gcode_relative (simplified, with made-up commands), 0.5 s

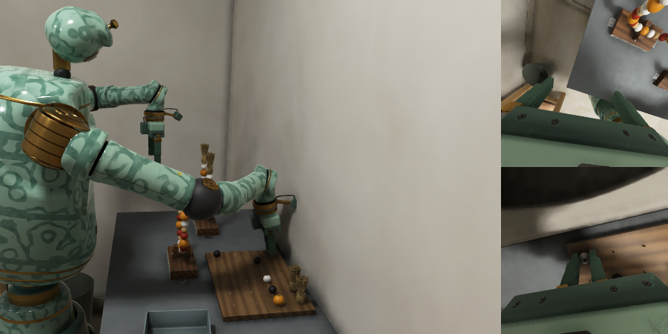R 626 -85 32, 19 -2 -98, -12 -99 -1, 19. L 360 333 214, 0 -1 -100, 1 -100 1, 110. Base. Camera 123 -1173 583, 35 90 -25, 94 -35 6

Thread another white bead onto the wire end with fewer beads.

T1 G91 G1 X-11.1 Y3.8 Z43.0 A0.0 B0.0 C0.0 S0.0
